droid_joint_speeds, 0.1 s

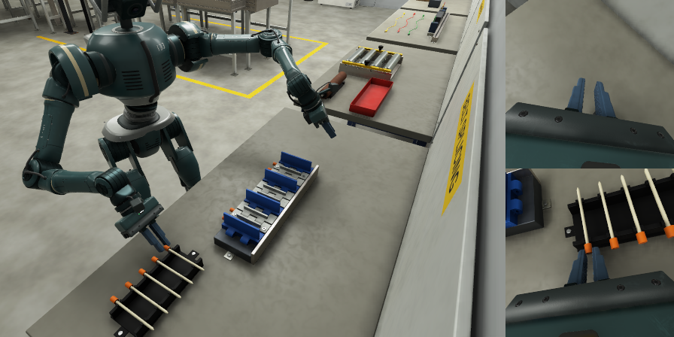R joints 27 38 -24 99 -141 67 11, 579 -267 37, 63 17 -76, 26 -97 0, 11. L joints 98 43 -106 77 -120 74 85, 643 373 149, 44 43 -79, 70 -71 1, 18. Torso joints 403. Base. Camera 1109 -450 707, -56 54 -62, 69 73 1

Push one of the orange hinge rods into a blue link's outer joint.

[0.11, 0.04, 0.03, 0.14, 0.06, 0.21, 0.07, 1.00, 0.00, 0.00, 0.00, 0.00, 0.00, 0.00, 0.00, 0.84, 0.000, 0.000, 0.000, 0.00]
